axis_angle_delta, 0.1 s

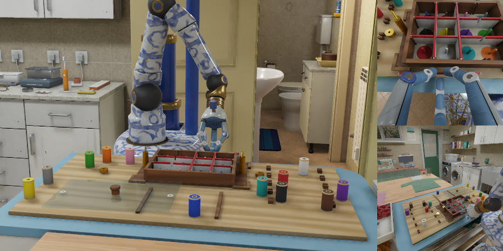R 260 266 52, 65 2 -76, -35 -88 -32, 16, tips 0 -16 147, 14 8 147, -13 8 146. Base. Camera 1690 409 501, -96 -15 -25, -15 99 1

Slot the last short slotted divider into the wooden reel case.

position: 0.0 0.0 -0.1; gripper: 1.6; index: 0.0 0.0 0.0; middle: 0.0 0.0 0.0
base: 0.0 0.0 0.0
